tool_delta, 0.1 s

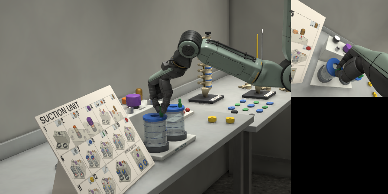R 36 399 1612, -2 100 3, -63 -4 78, 0, tips 19 45 147, 22 67 149, 8 54 76, -14 52 68. Base. Camera 568, -1 22 98, 100 4 0

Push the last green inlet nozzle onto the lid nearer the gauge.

R499499516501499500500t504526489i505474488m500500500r500500500 B500500500
